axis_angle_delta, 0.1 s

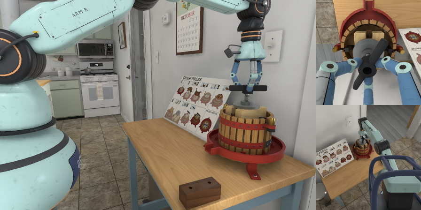R 670 -75 261, 2 0 -100, 49 87 0, 25, tips 0 -21 145, 16 10 145, -19 11 145. Base. Camera 149 -559 351, 35 91 -22, 93 -37 -2

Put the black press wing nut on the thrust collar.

position: 0.0 0.0 -0.6; rotation: -0.22 -0.40 -0.89 0.9; gripper: 1.1; thumb: -0.1 3.2 -2.0; index: -3.2 -1.9 -2.5; middle: 3.6 -2.6 -3.2
base: 0.0 0.0 0.0
